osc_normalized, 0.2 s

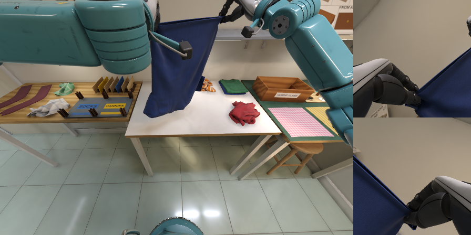R 713 -174 1285, 76 36 -55, 49 23 84, 0, tips 13 42 125, 22 49 125, 2 51 126. L 550 52 1286, 84 1 -54, -54 -1 -84, 0, tips 13 -45 125, 23 -51 126, 1 -50 126. Base. Head -1 46. Camera 158 0 1339, 70 -1 -72, -2 -100 0

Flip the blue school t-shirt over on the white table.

[0.000, 0.000, 0.000, 0.000, 0.000, 0.000, 0.99, 0.000, 0.000, 0.000, 0.000, 0.000, 0.000, 0.000, 0.000, 0.000, 0.000, 0.000, 0.000, 0.000, 0.000, 0.000, 1.00, 0.000, 0.000, 0.000, 0.000, 0.000, 0.000, 0.000, 0.000, 0.000, 0.000, -0.012, 0.000, 0.000, 0.000]
